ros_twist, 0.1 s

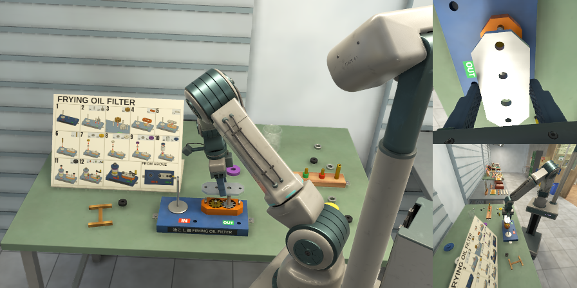R 468 -240 125, -17 -12 -98, 57 -82 0, 56. Base. Camera -195 785 1060, 47 -70 -54, -81 -58 4

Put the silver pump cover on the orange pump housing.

twist: {linear: {x: 0.000, y: 0.000, z: -0.068}, angular: {x: 0.00, y: 0.00, z: 0.00}}
gripper: {position: 0.047}
cmd_vel: {linear: {x: 0.000, y: 0.000}, angular: {z: 0.00}}
